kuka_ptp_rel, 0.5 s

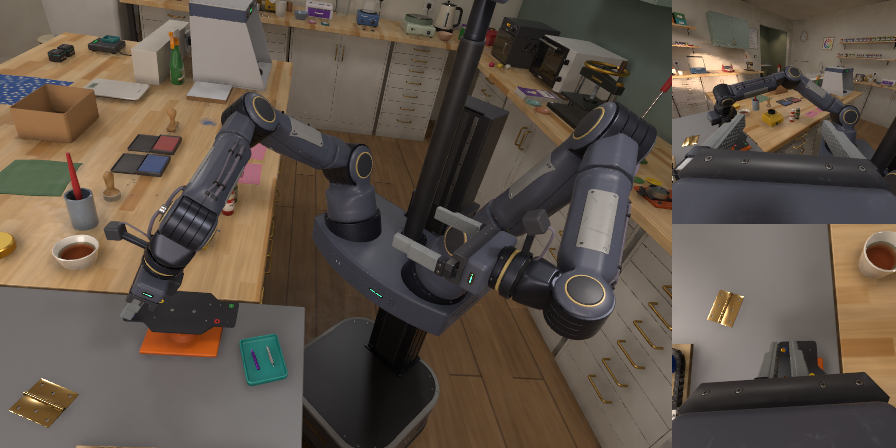R joints -4 60 32 58 -77 75 83, 686 -119 87, 39 -31 -87, -63 -78 0, 15. L joints 61 4 34 101 58 104 64, 358 215 341, 7 -100 -7, -100 -6 -3, 110. Torso joints 496. Camera 848 453 702, -62 -52 -59, -71 69 14

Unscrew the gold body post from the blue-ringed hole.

R: PTP_REL {A1 -9.12, A2 12.92, A3 -6.09, A4 -28.43, A5 4.43, A6 18.40, A7 13.50}
R: GRIP(0.0)
